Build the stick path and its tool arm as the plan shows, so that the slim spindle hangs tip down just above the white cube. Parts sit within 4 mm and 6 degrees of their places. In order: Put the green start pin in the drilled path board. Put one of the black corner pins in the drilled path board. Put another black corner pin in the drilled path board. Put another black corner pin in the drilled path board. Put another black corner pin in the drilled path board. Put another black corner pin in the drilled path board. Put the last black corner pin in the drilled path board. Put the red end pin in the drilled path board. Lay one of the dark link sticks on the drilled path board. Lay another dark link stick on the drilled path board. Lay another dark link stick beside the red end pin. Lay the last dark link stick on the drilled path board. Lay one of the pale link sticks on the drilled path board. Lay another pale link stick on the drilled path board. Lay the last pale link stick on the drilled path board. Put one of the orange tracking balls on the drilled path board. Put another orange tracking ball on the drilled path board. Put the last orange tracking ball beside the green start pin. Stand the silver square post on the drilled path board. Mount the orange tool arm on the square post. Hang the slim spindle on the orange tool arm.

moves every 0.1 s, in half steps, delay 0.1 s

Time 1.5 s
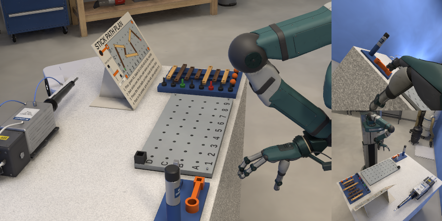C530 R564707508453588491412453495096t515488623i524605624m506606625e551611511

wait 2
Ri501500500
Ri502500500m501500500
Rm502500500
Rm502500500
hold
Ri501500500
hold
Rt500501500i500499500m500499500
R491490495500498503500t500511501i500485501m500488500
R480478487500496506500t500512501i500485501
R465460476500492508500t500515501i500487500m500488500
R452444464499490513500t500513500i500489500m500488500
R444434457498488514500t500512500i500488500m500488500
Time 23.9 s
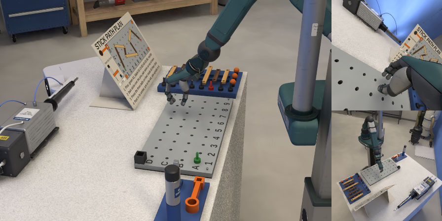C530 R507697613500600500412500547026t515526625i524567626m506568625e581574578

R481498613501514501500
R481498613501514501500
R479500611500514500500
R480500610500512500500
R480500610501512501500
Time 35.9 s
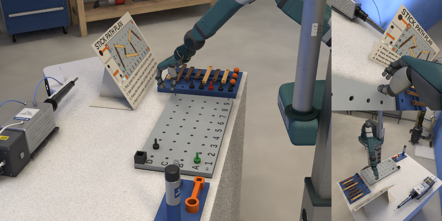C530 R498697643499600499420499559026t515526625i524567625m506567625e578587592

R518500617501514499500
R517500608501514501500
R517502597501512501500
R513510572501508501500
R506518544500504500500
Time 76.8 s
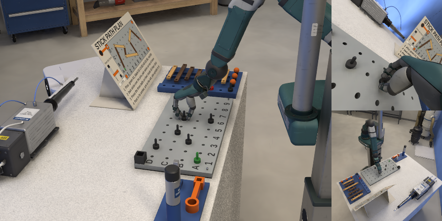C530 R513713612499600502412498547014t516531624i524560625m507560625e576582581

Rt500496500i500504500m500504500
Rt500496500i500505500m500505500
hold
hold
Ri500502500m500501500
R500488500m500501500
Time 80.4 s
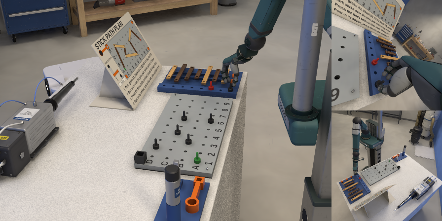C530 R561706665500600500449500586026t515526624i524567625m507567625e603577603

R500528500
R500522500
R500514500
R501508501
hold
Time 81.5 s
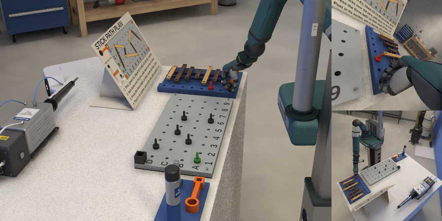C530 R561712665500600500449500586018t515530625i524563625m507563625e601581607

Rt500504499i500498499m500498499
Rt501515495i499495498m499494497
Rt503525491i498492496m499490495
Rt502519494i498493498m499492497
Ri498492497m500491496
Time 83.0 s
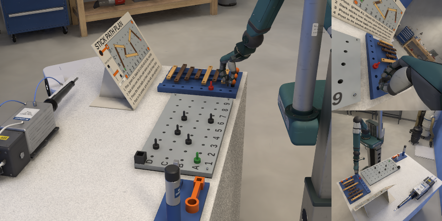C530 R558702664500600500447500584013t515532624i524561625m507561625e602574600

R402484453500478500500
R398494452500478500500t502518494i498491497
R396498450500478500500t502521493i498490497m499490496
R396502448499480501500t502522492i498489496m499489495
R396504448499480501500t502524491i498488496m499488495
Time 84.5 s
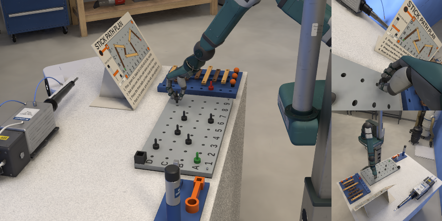C530 R507706639500600500420500559013t515532624i524561625m506561625e578587591

R500500500
hold
hold
R501502499501500501500
R501504499500500503500
R501506499
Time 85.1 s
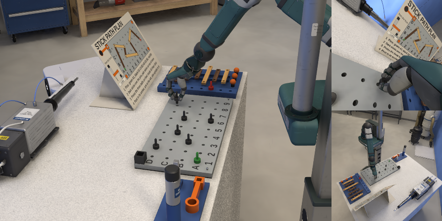C530 R507707639500600500420499559013t515532624i524560625m506561625e578587591

R501508499
R500508500
R500508500500500500500
R500508500
R500508500
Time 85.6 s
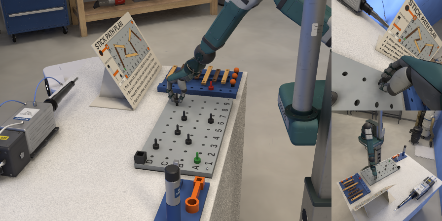C530 R507709639499600500420499560013t515532624i524560625m506561625e577588592

R500506500
hold
hold
hold
R500508500
R501518499t501513496i499494498m500494497
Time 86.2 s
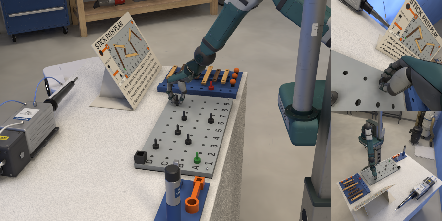C530 R507710639499600500420499560013t515532624i524560625m506561625e577589592

Rt500504499i500498499m500498499
R500506500t500499500i500501500m500501500
Rt500497500i500503500m500503500
Rt500496500i500505500m500504500
hold
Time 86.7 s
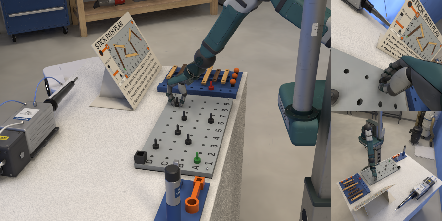C530 R507713639499600500420499560017t515530624i524562625m506562625e576591593

Rm500503500
Ri500502500
R500496500
R500478500m500501500
R503456500
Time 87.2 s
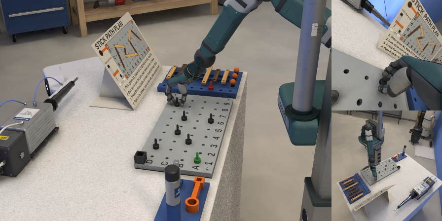C530 R507712639499600500420499560025t515527624i524567625m506567625e576591593

R510434507500502500500
R519424518500504500500i500501500
R543444539500510500500i500500501
R568474559499516499500
R581494572499520499500
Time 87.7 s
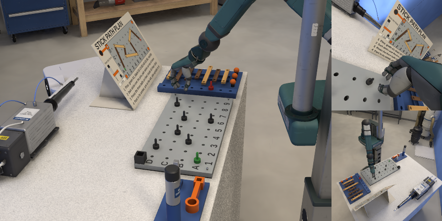C530 R513697644499600501423499564026t515527624i524568626m506568625e583581590

R584500574499520499500
R584500574500520500500
R582500573500520500500
R575500566501518499500
R565504557500514497500
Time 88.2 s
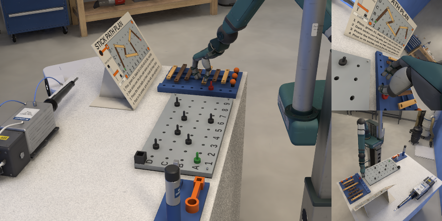C530 R534697663499600500436499577025t515527624i524567626m506568625e593579598

R545512539500510497500
R526520522500506500500
R512520511
R504516504
R501508501
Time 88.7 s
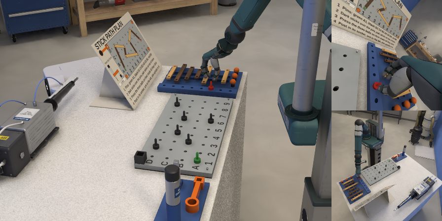C530 R542701670500600500441500581025t515527624i524567626m506568625e596581603

R501506501
hold
hold
hold
R501512499
R503526500
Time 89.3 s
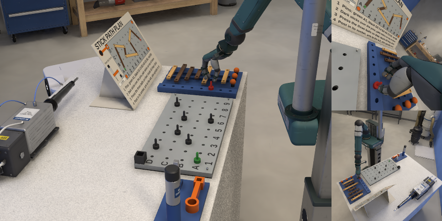C530 R542702670500600500441500581025t515527624i524567626m506568625e596582603

R501534501
R501530501500500500500
R501528499
R501522499
R500516500
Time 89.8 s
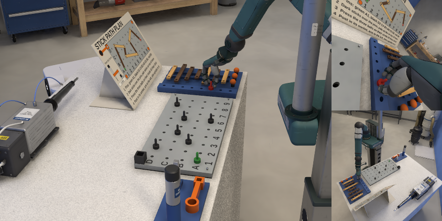C530 R542709670500600500441500581025t515527624i524567626m506568625e594586606

hold
R500502500
Rt500504500i500493499m500496500
hold
Rm500495500
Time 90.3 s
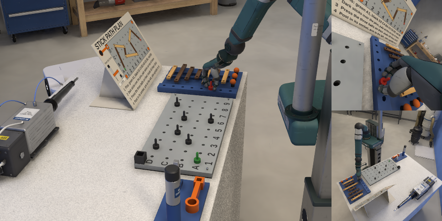C530 R542711670500600500441500581025t515527624i524567626m506567625e593588607

Rt500503500i500495500m500495500
Rt500498500i500501500m500495500
Rm500498500
Rt501510498i499496499m500497499
Rt502519495i498491498m500495497
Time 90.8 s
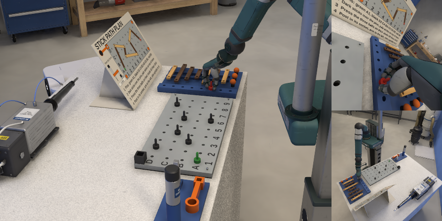C530 R542711670500600500441500581018t515528624i524562625m506561625e593588607

Rt501513497i499494499m500497498
Rt501513496i499493497m500495497
Rt502515495i499491497m499493497
Rt502516495i498491497m499492497
Rt502517495i498490497m499491497
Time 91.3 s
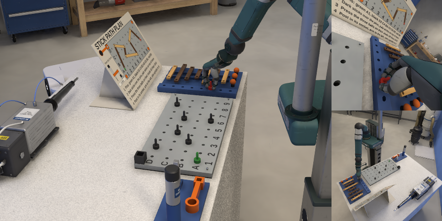C530 R542712670500600500441500581014t515532624i524560625m506561625e593588607

R500496500t502518494i498489496
R500478500
R498454496t502519493m500492496
R495432479500496500500t503520493i497489496
R488426457500492500500
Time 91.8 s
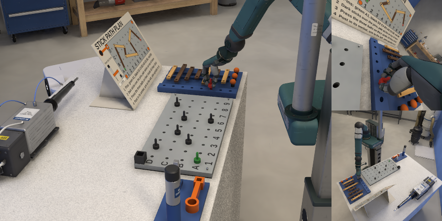C530 R542707670500600500441500581013t514532624i525560625m506560625e594585605

R477446427500488500500t503521493i497488496m500491496
R469478406499484499500t503524491i498487495m500490495
R469510406499484499500
R474530422500486500500
R482540451500492500500i497487495
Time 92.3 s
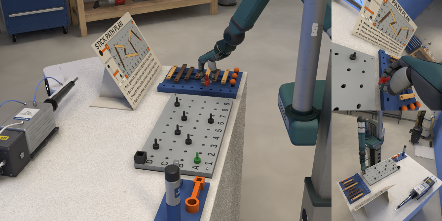C530 R537697652500600500432500574013t515532624i525560625m506560625e595574594

R489540476500496500500
R495530490
R498520496
R500512497
R500506500
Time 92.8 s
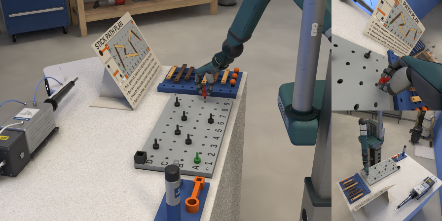C530 R534706645500600500429500571013t514532624i525560625m506560625e590578595

R500502500
hold
R500500500
hold
hold
R500500500499502501500
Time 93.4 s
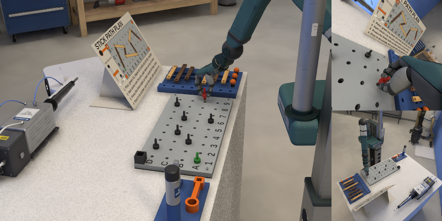C530 R534707645500600500429500571013t514532624i525560625m506560625e590579595

R503502500
R503502500500504503500
R503502500500504503500
R501506499
R500510500
